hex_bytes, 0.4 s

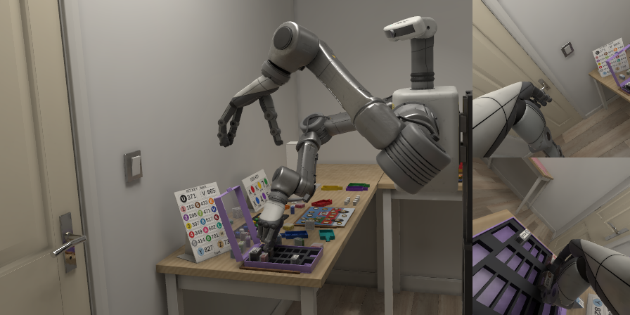R 74 567 1674, -19 98 7, -41 -1 -91, 23, tips 14 24 134, 16 79 136, 7 48 67, -11 47 60. L 30 154 1209, 0 100 0, 93 0 -36, 104, tips 9 10 133, 25 -112 135, 7 -113 135, -11 -113 131. Base. Camera 609, -1 16 99, 100 6 0

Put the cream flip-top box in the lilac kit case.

76782657F800800800C608067F87FE8007F28008007FC85C8007DB865800800800800800800000800800800800800800800800800800800800800800800
